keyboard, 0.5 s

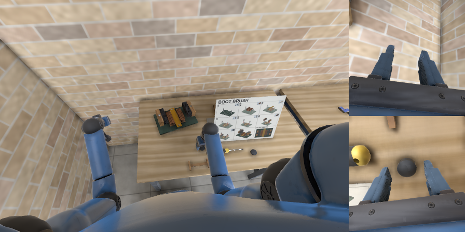R 180 843 334, 0 100 0, -98 0 -19, 60. L -414 698 431, -27 76 59, -91 1 -42, 46. Base. Head -11 56. Camera 879, 0 83 56, 100 0 0

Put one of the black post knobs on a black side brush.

R> f18
